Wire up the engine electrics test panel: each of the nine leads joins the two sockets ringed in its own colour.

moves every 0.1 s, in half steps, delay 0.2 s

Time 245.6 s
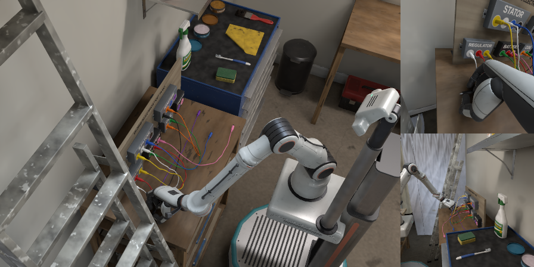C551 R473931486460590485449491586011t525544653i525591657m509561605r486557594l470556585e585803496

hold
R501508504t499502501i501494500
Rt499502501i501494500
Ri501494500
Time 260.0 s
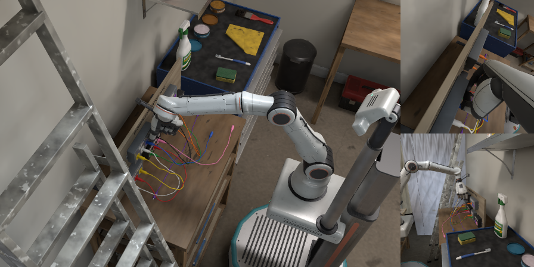C551 R471883550464591479536534587000t524552655i526576658m509564589r485561580l468559572e588798522

R504498501t500502499i500498499
R506498500t500499500i500501500
R508496500t500498500i500502500
R513492500t500498500i500502500
R521484500t500498500i500503500
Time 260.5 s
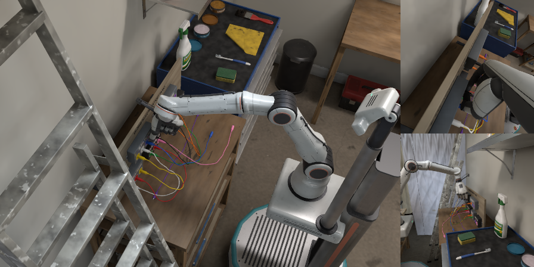C551 R472882550464591479536534587000t524550656i526577658m509564589r485561580l468559572e589797522

R532476496t500493499i499510499m500499505r500499502l500499502
R548474492t500495499m500499508r501497508l501497507
R567482492502504499500t500498499m500499508r500498506l501498505
R583496497504512499500t501503499i500501499m499500509r500498509l502498507
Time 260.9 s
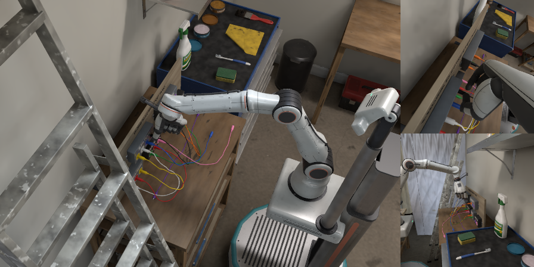C551 R478879549464591479536534587009t524544655i525586657m509563593r486560582l468558575e595793522

R596520512508522498500t501501500i500501499m499499508r500499507l501499506
R601540527512532498500t500499500m500498506r500499506l501499506
R603554535516540497500m500500503l500500503
R602558539517542495500t500498500i500501500m500500502r500499502l501500501
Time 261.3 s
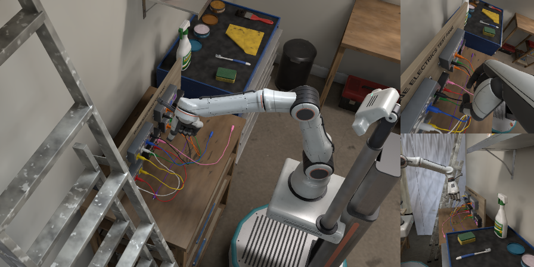C551 R497882551461592489549530582008t525546655i525588657m509562603r486558592l469556583e609787520

R601562542519542494500
R597564543519544492500t500499500i499502500r500500501
R592566547516544491500
R585568551516544491500t500499500
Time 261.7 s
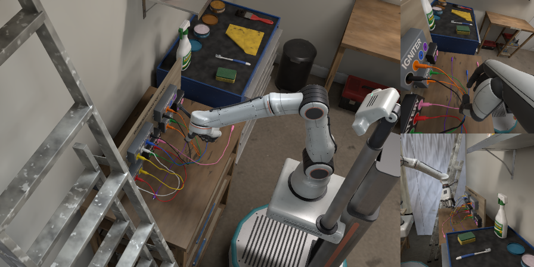C551 R518895561464592513572519566011t524544654i525589657m509561605r486557594l470556584e612786520

R570570556517542488500
R556572560515540487500
R537568558513536488500
R520558550510530491500
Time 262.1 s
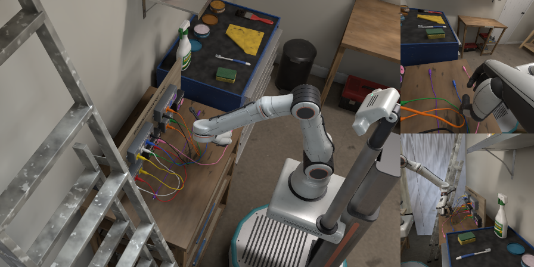C551 R534911574478592532590507542012t524543654i525591657m509562605r486557594l470556584e602790523

R508544539506520494500
R502528527505512496500
R502512512
R501502504502502499500
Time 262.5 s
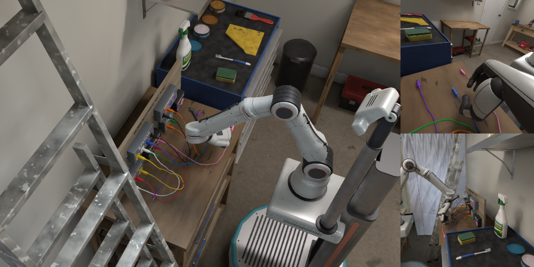C551 R537921583488591540596500527012t524543654i524591657m509562605r486557594l470556584e590797528

hold
R502498499
hold
hold
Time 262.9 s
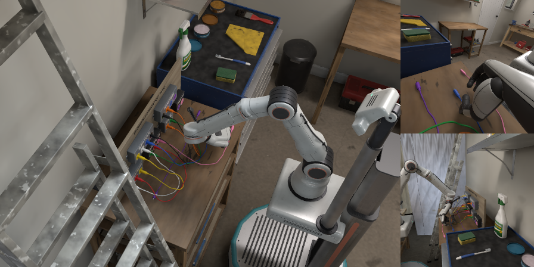C551 R537921584489591541597500526012t524543654i524591657m509562605r486557594l470556584e589798528

R498512515500504500500
R496528533500510500500
R492542542498512501500
R492544536499512503500
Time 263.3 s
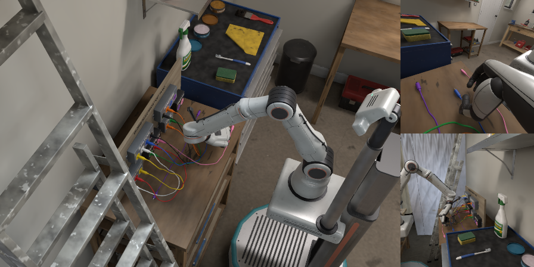C551 R536925588492591541598499521012t524543654i524591657m509562605r486557594l470556584e586800530

R497538524501508502500
R501526510
R503512501
Rt500502501i500498501
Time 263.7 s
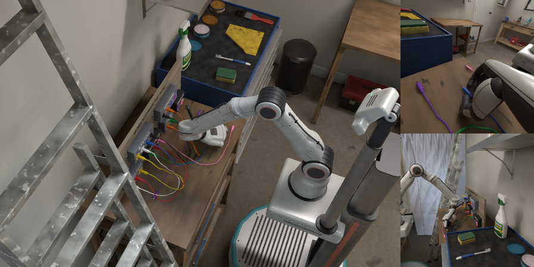C551 R535932592493591542599500516011t525543654i525590656m509562605r486557594l470556584e580806534

Rt499505501i500496501
hold
Ri500496501
Ri500496501
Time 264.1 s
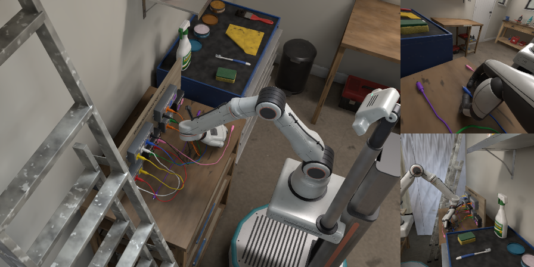C551 R535932592492591542599501517007t525546654i525587656m509561605r486557594l470556584e581806534

Ri500496501
Rt499502501i500496501
Rt499503501i500496501
Ri500496500
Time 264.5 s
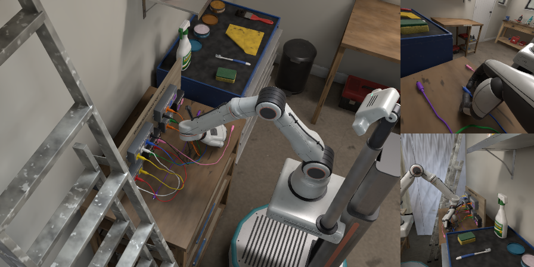C551 R535932592492591542599501517003t525548654i525584656m509561605r486557594l470556584e581806534

Rt499504500i501495500
Rt499501499i500498499r500500499
Rt500505497i501495497m500501497r500500496l500500497
R504508501t500509496i501492495m500500495l501500496
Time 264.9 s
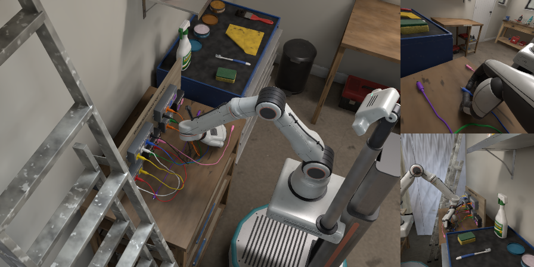C551 R535932592492591542599501517000t526550654i526580656m509561605r486557594l470556584e581806534

Ri502491496r500500496
Rt500509497m500500495r500500496l501501496
Rm500500496r500500496
Ri501492497m500500496r500501496l501501497
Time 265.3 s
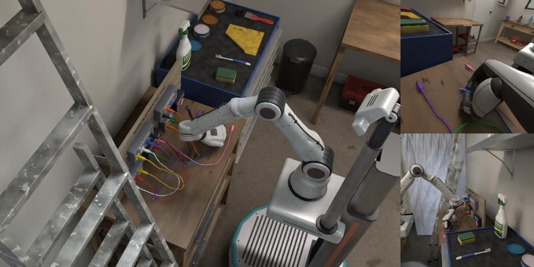C551 R535932592492591542599501517000t526552652i527578655m509562600r486557589l470556580e580806534

Rm500500496r500501496l500501497
hold
Rt500509497m500500496r500501496l500501497
Ri501492496m500500496r499501496l500501497
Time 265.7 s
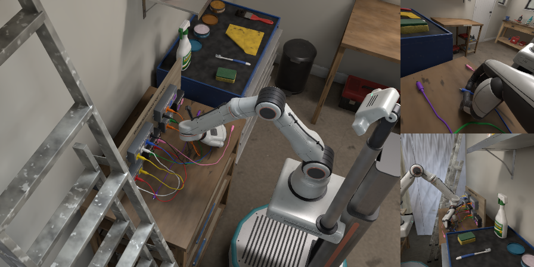C551 R535932592492591542599501517000t526552653i527578655m509562594r486558584l470558576e580806534

hold
Rm500502498r499502498l500501498
R504494492
R508472479
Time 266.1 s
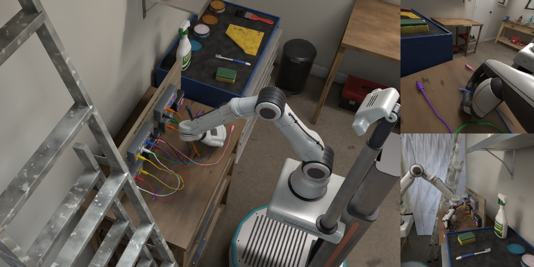C551 R535932592492591542599501517000t526552653i526578655m509562590r486559580l469559573e580806534

R508440466t500507497i501493497m500501499r500502499
R508410460t501506498i501494498
R507390469t501507497i501493497
R505374482t502508497i502492496
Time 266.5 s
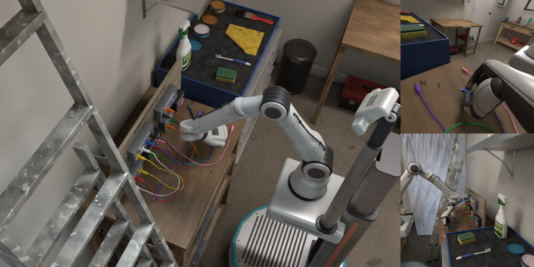C551 R536921586492591542599501517000t525552653i526578656m509564589r486561579l469559572e587799530

R498372492498492501500t502509496i502492495
R491386499497478505500t502511496i502490495
R486416502497468509500
R481450506493460513500
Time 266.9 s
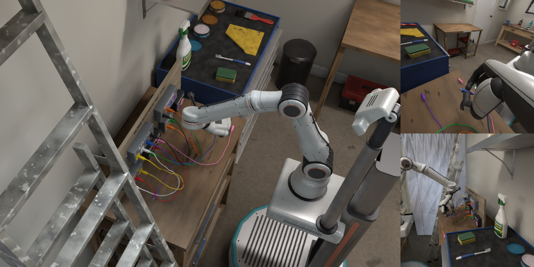C551 R535895583487591539597503525000t525552654i527578656m509564589r486561579l469559572e602790526

R480474508491456513500
R480480508491456511500
R477480507489454512500
R477482507488454510500
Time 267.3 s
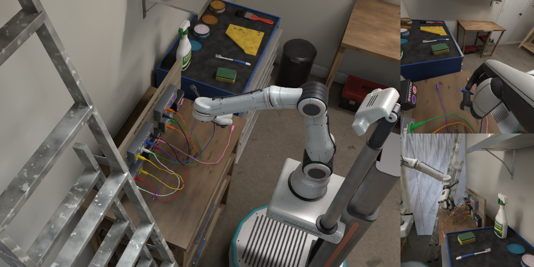C551 R530888584469591527584513553000t525553654i526578656m509564589r486561579l469559572e616785523

R478482509488456510500
R476482510486456509500
R474482510485454507500
R470484511485454507500
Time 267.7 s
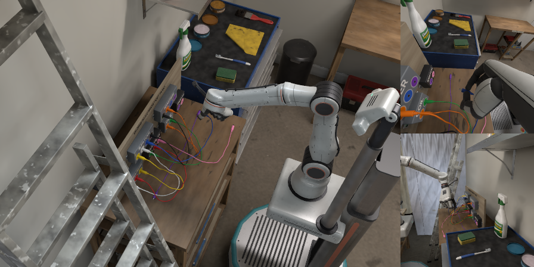C551 R523884585457590505560525576000t525553654i526578656m509564589r486561579l469559572e625783522

R457490516487464506500
R438498521493476504500
R432504523496488501500
R445506519
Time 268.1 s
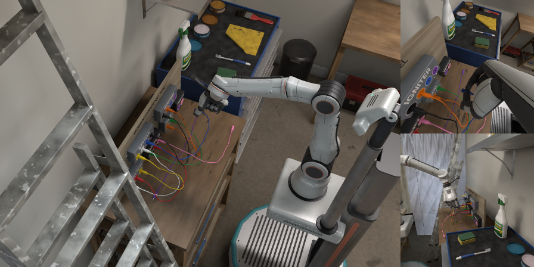C551 R511883587456588484536534587000t525553654i526578656m509564589r486561579l469559572e623784525

R464502513
R483500507
R495498504t502509496i502491495
Rt502505498i501494498
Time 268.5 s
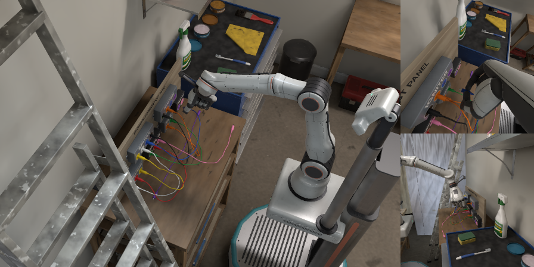C551 R504883590456588483536534587000t525553654i526578656m509564589r486561579l469559572e615786528

R500498500501500502500t501504498i500495498
hold
R502498499
Rt501505498
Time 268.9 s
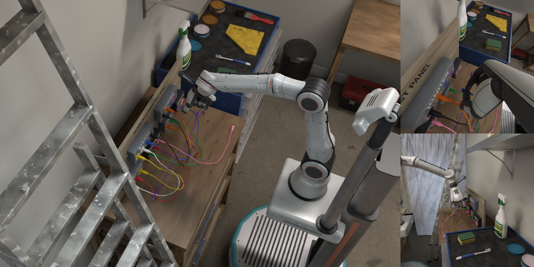C551 R504883590456588484536534587000t526552654i526578657m509564589r486561579l469559572e614786529

hold
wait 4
R481496508499496496500
R462494514498494494500
R457496517498494494500
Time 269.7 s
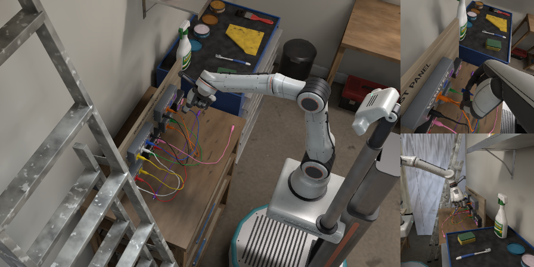C551 R503883591456588483535534587000t526552654i526578657m509564589r486561579l469559572e613787529

R467498514t501507497i501494497
R476498512t501508496i501493496
R483498507t502509496i502492496
R487496506t501508496i501493496
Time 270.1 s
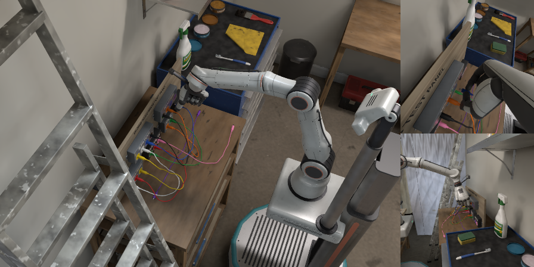C551 R495883593460589481534534588000t526552654i526578657m509564589r486561579l469559572e605790533

R490498503t501505498i501496498
R496498501
R498498501t502506497i501495497
Rt502507497i501493496
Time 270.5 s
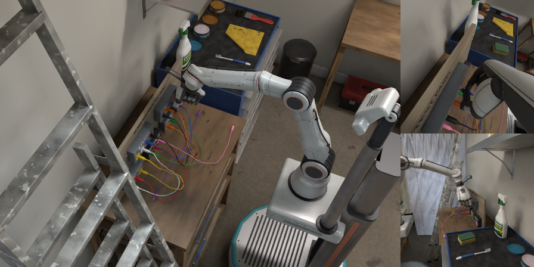C551 R493883594459589481534534588000t525552654i526578657m509564589r486561579l469559572e603791534

Rt502508496i501492495
Rt502512495i502489494m500499501l500500501
R498494501t503521489i504481488m500499502r500500501l501500502
Rt505528484i506474483l501500501
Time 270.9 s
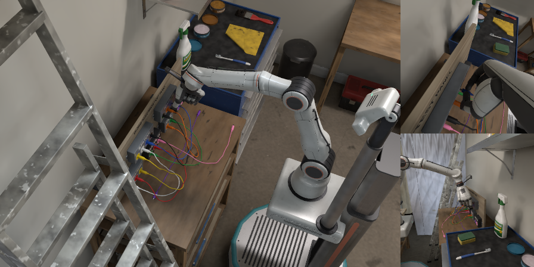C551 R492883594459589481534534588000t525552654i526578656m509564589r486561579l469559572e603791534

R498492501t505528483i506474482m500501500
Rt505529483i506472481r500500499l500500499
R496498501
R496502501m500500499
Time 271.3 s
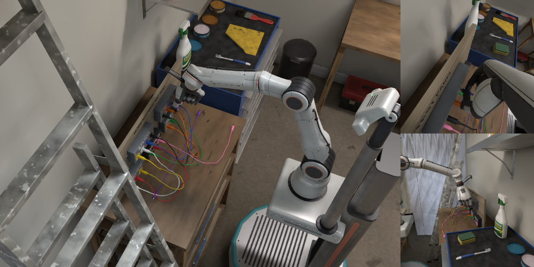C551 R492882594459589481534534588000t525553655i526578657m509564590r486561581l469559573e603791534

R499502503
R501502502
R498500501499500498500
R496496501499502496500
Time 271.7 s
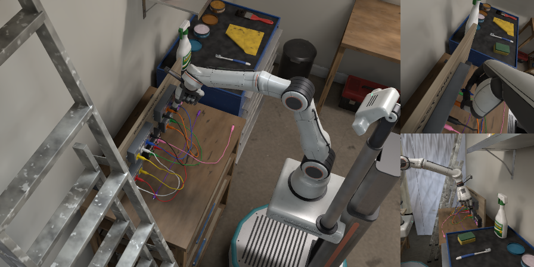C551 R492883595459589481534534588000t525553655i526578657m509564589r486561580l469559572e603791534

R496496501498502494500
R492496502498502494500
R487496506
R483496507
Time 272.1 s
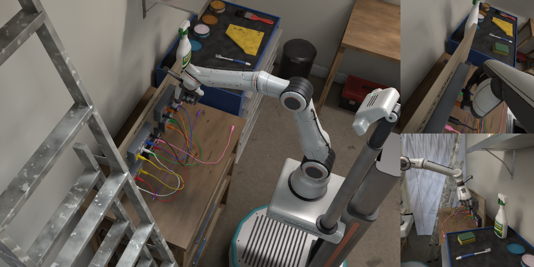C551 R492883595462590481536534587000t525553655i526578657m509564589r486561580l469559572e600793535

R485498507
Rt504529482
hold
hold
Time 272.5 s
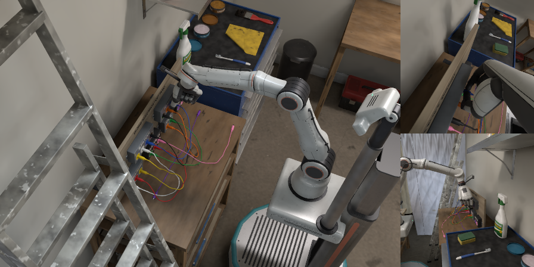C551 R490883595462591481537534587000t524554655i526578657m509564589r486561580l469559572e599793535

R497496503t502515492i503485491
R501496502t501500500i500499500
R504496501t500499500i500501500
R506496498t501498500i500502500
R512492498t501498500i500502500
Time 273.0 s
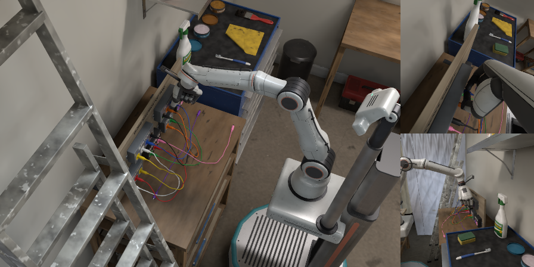C551 R490882595462590481537534587000t524553655i526578658m509564589r486561580l469559572e599793535

R518484498t500497500i500503500
R534476494t500494499i499508499m500498506r500499502l501498504
R548476492t500499499i500502499m500497510r500497509
R563482493502508499500t500497500i499505500m500498512r500499507l501497508
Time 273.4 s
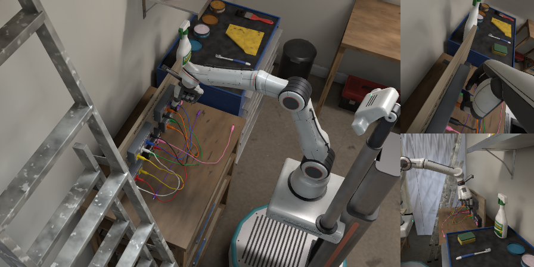C551 R493880595462591481536534587002t524550655i526581658m509564589r486561580l469559572e603791534

R571492501504516501500t500499500i500502500m500500509r500499504
R564506516509526501500t500496500i499504500m500501506r500500503l500500505
R549520529511536501500t500499500i500501499m500500503l501500502
R539528538511542501500t500497500i499503499m500500502r500500503l501500503
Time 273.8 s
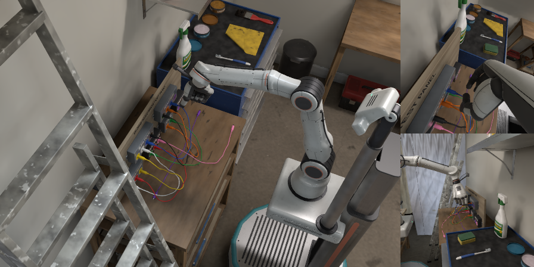C551 R506878595460590486543532584007t524547655i525587657m509561602r486559587l469556580e613786530

R536532541513544500500i500501500r500500503
R538532541514544498500t500496500i499503500m500500501l500500502
R536532541514544498500i500502500r500500502
R536544543513544496500t500497500i500503500r500499502
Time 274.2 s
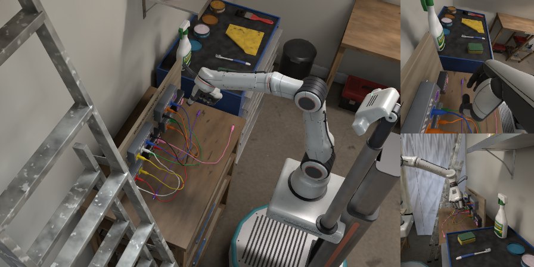C551 R515884604457590507567526570011t524544654i525590656m509562605r486558591l470556584e611787531

R534560542513542496500
R524588530510532497500t500498500i500502500
R514608517506518498500
R508608506
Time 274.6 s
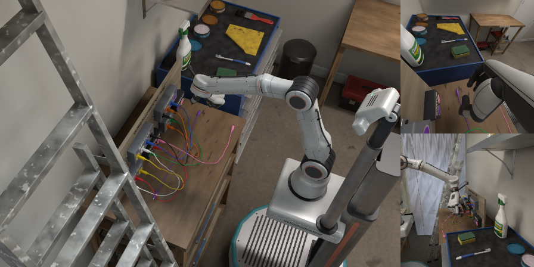C551 R522895614465589528586519548015t524541654i525593657m509561605r486557593l469556584e601792536

R504590501502502499500
R503564497
R501542497
R501518497
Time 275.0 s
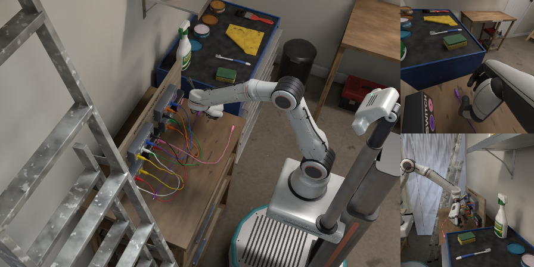C551 R523917616467589531588517543017t524539654i525594656m509561605r486557593l469556584e593798540

hold
R502498499
hold
hold
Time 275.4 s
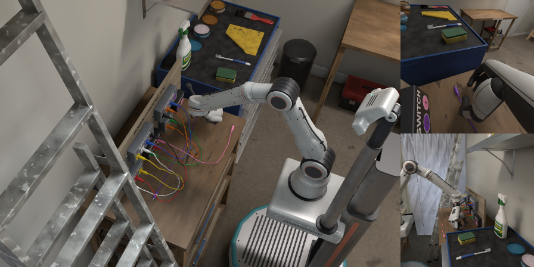C551 R523921616467589531588517544017t524539654i525594656m509561605r486557593l469556584e592799540

hold
R495512516
R487528533
R484540543
R486542542
R492538528
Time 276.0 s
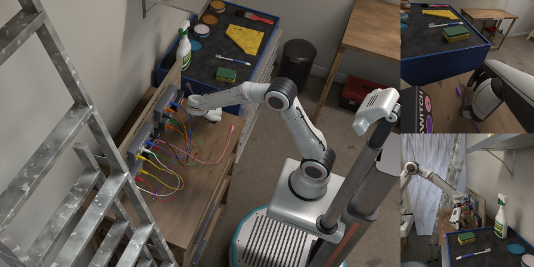C551 R521926622467589531588517543017t524539654i525594656m509561605r486557593l469556584e587804545

R499528511
R500516500i499501501
Rt500506500i499498502
hold
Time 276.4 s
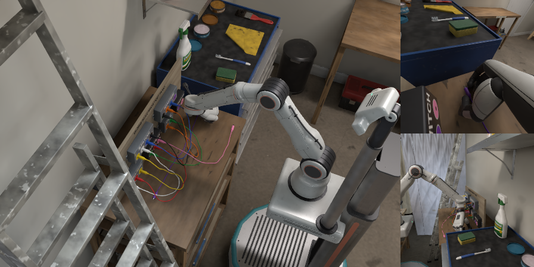C551 R520931626468589532589517543016t524539654i525591654m509561605r486557593l469556584e584807547

hold
Ri500499503
Rt500501500i500499503
Rt500501500i500499503
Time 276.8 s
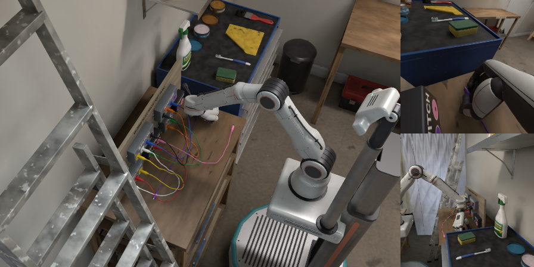C551 R520931626468589532589516543009t524545654i525589654m509561605r486557593l469556584e584808548

R499512498t500503500i499498502
Rt500503500
Rt500504500i499498502
Rt500503500i500499503
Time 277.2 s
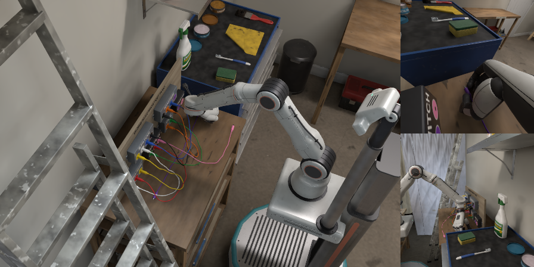C551 R520931626468589532589516544006t524547655i526586654m509561605r486557593l469556584e584808548

Rt500498500i500499503
Rt500498500i499503503
Rt500503498i499500501m500500499r500500499l501500499
Rt501510496i500495499m500500496r500500496l501501496
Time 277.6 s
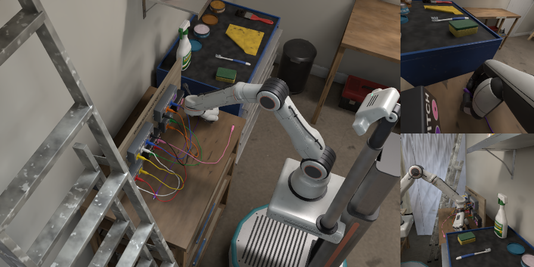C551 R520931626468589532589516544003t524548655i526584654m509561605r486557593l469556584e584808548

Rt501513495i501492498m500500495
Ri501493498m500500495r500500496l501501496
Ri501493498m500500495r500500496l501501497
Rm500500496r500500496l501501497
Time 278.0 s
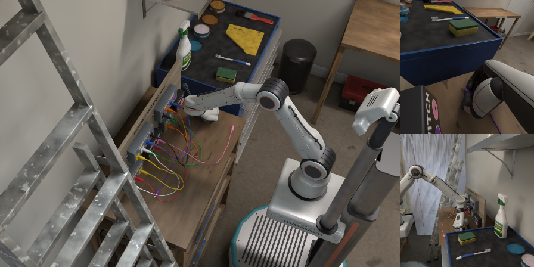C551 R520932626468589532588516544000t525554652i526582653m509561601r486557590l470557581e584808548

Rt501508497m500500496r499501496l500501497
Ri501492498m500500496r499501496l500500497
Rm500500496r500501496l500500497
R505496496498498501500t501511495i502489495m500500496r500501496l500501497
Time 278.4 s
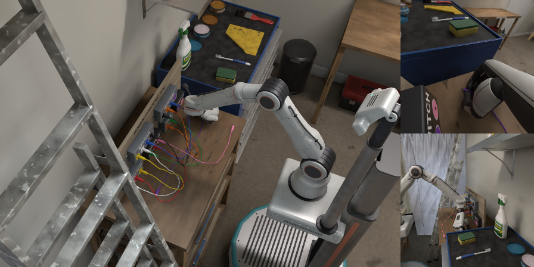C551 R520932626468589532588516544000t525554653i526582654m509562595r486558585l470558577e584808548

R513474494497496499500t501512495i502488495m500501497l500501497
R522444497499496496500t502513494i503487494r499502498
R530416501500492494500t501512495i502488494m500502498l500501499
R536408508501490491500t502513494i503486493r499502499
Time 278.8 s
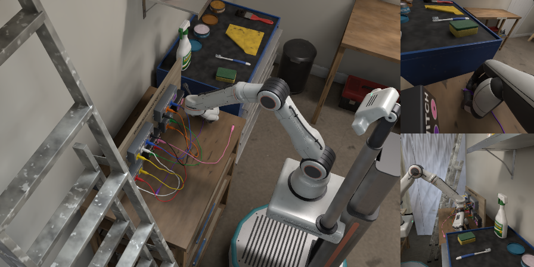C551 R521928625468590530588516545000t525555653i526581655m509562591r486559581l469559573e588804546

R536406514501488491500
R536408520501486491500
R535408525502486493500
R535410527502486493500
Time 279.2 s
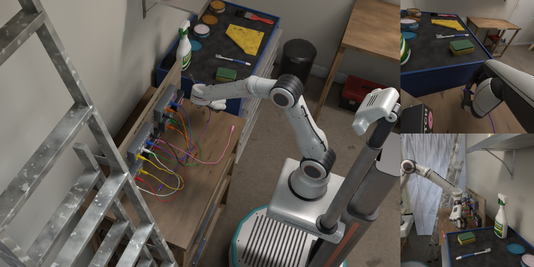C551 R529909627471591528584510553000t525555654i528581656m509564589r485560580l469560572e599795541

R535412527502486493500
R535416531503486495500
R533416534503486497500
R534418536503486497500
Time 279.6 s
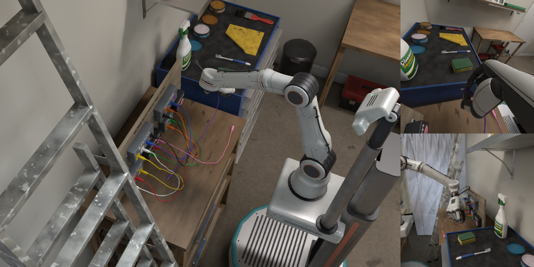C551 R536890633472593526578506562000t525555654i528581656m509564589r485560580l469560572e610789538

R534418536503486497500
R533418534504486499500
R533416534504486499500
R532418528503486497500t502511495i501488492r500501499
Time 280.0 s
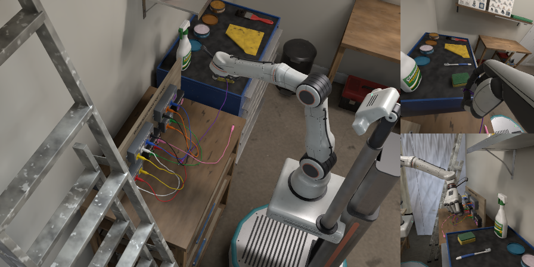C551 R543872641471593524571503571000t525555654i528581656m509564589r485560580l469560572e619786534

R528416523503486497500t502512494i501487491
R523416512502486499500
R520418502502488499500t502511495i501488493
R515422493502488499500t502510496i502489494
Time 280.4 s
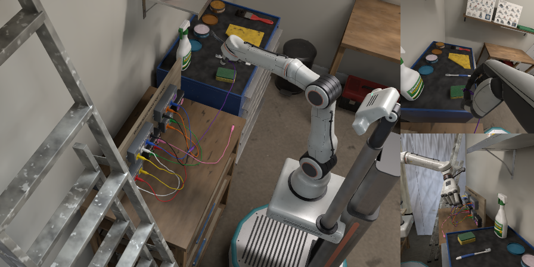C551 R549854646470593522562501578000t525555654i527581656m509564589r486561579l469560572e625784531

R510424486502488499500t501505498i501494496m500501499r500501499l500500499
R508430479502490499500t501504498
R504432474502490499500
R501432470500490500500l501500500
